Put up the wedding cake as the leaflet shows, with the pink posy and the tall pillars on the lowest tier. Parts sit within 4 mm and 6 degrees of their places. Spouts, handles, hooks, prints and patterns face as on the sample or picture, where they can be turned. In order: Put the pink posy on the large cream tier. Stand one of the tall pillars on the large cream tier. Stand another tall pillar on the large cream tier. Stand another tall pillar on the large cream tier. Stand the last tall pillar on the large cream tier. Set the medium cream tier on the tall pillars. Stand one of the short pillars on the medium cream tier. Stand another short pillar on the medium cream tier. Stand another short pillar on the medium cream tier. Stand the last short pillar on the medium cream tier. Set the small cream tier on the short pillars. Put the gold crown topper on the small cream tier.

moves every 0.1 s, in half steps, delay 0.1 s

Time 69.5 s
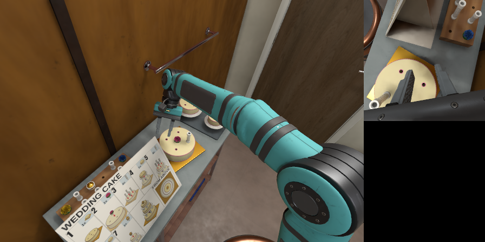C546 R479650376478590461403483516039

R363510429503504506500
R374510414500500498500
R385508399494496491500
R399508387489490484500
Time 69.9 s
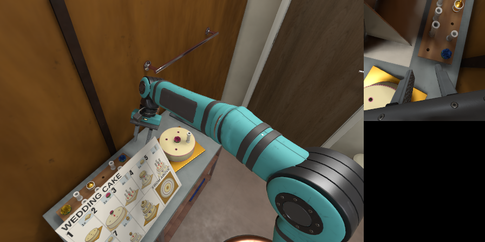C546 R461652365479590461403484516039

R413506378484486479500
R432512386482486477500
R454524410485490480500
R474528441490492487500
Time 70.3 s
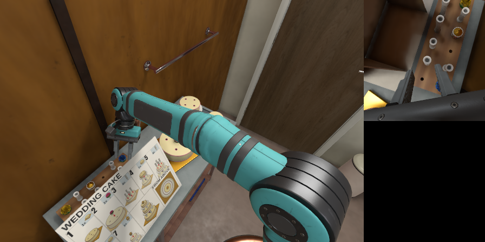C546 R449654347492588453401497510039

R490520469493496493500
hold
R499502494
hold
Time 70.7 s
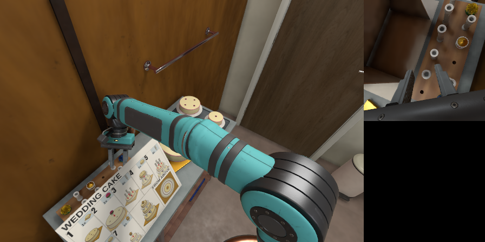C546 R447657343496587450400500508039

hold
R502520500
R502542500
R502556500
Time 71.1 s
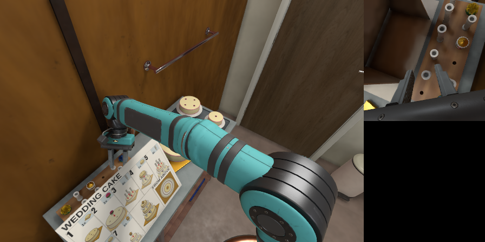C546 R447660343496587450400500508039

R500552498
R502534498
hold
hold
